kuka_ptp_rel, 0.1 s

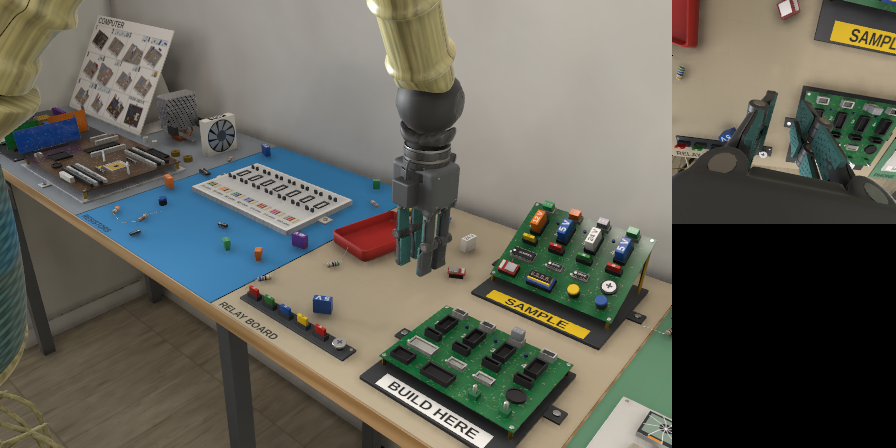R joints 146 20 1 116 -34 -32 20, 654 -333 105, 1 -1 -100, -2 -100 1, 29. Torso joints 614. Base. Camera 55 -838 556, 58 67 -46, 76 -65 0

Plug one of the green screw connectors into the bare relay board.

PTP_REL {A1 -0.02, A2 -2.04, A3 1.17, A4 1.27, A5 1.40, A6 1.22, A7 2.32}
